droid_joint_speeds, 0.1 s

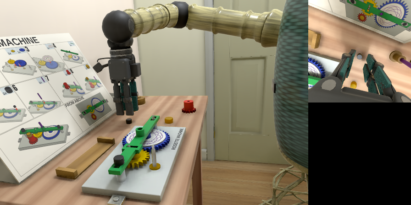R joints 104 20 84 110 -78 -84 -97, 604 115 52, 0 0 -100, 11 -99 0, 33. Torso joints 439. Camera 272 726 268, 36 -89 -29, -93 -35 -8

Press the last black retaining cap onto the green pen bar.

[-0.05, 0.00, -0.09, 0.02, -0.09, 0.09, 0.01, 0.71, 0.000]
